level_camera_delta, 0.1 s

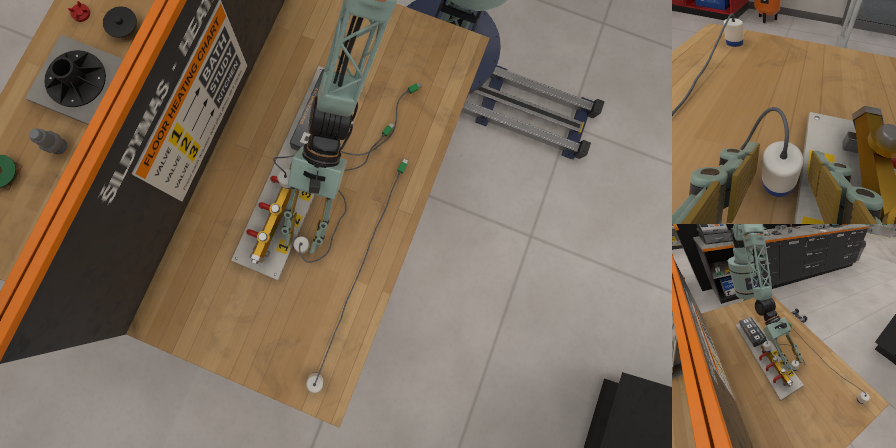R -90 1071 122, -23 64 -73, -96 -1 30, 56. Camera 1119, 0 99 15, 100 0 0

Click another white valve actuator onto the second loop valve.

R500500500500500500473
